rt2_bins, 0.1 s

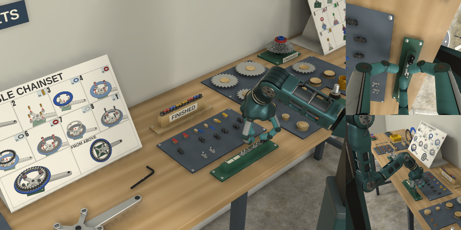R 256 238 39, 0 0 -100, -90 -43 0, 22, tips 0 -20 137, 16 10 136, -17 10 136. Base. Camera -808 364 843, 82 9 -56, 9 -100 -3

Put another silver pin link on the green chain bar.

0 125 143 127 128 128 89 217 128 128 128 128 128 128 128 128 128 128 128 128
